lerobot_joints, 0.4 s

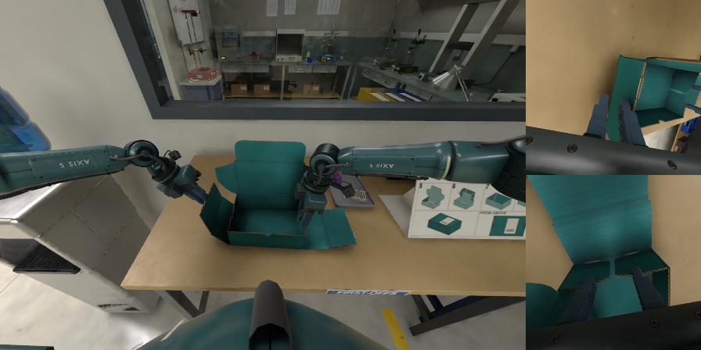R joints 94 34 -109 99 -87 68 -24, 457 -115 83, 0 9 -100, -100 2 0, 50. L joints 96 58 -110 102 -68 51 -150, 478 197 120, 11 -50 -86, -8 -87 49, 15. Torso joints 448. Base. Head 2 40. Camera 113 3 526, 77 2 -64, 3 -100 0
{"right_j1.pos": 94.1, "right_j2.pos": 33.9, "right_j3.pos": -108.8, "right_j4.pos": 99.4, "right_j5.pos": -86.9, "right_j6.pos": 68.3, "right_j7.pos": -24.5, "right_grip.pos": 45, "left_j1.pos": 96.2, "left_j2.pos": 58.1, "left_j3.pos": -109.8, "left_j4.pos": 101.5, "left_j5.pos": -68.0, "left_j6.pos": 51.4, "left_j7.pos": -150.0, "left_grip.pos": 14, "t1.pos": 448.3, "forward.pos": 0.0, "left.pos": 0.0, "turn_left.pos": 0.0, "pan.pos": 1.6, "tilt.pos": 40.0}

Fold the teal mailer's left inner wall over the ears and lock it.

{"right_j1.pos": 93.8, "right_j2.pos": 33.7, "right_j3.pos": -109.0, "right_j4.pos": 99.1, "right_j5.pos": -86.9, "right_j6.pos": 68.3, "right_j7.pos": -24.7, "right_grip.pos": 45, "left_j1.pos": 97.4, "left_j2.pos": 51.2, "left_j3.pos": -111.5, "left_j4.pos": 102.7, "left_j5.pos": -70.4, "left_j6.pos": 47.6, "left_j7.pos": -141.7, "left_grip.pos": 45, "t1.pos": 447.1, "forward.pos": 0.0, "left.pos": 0.0, "turn_left.pos": 0.0, "pan.pos": 1.6, "tilt.pos": 39.9}
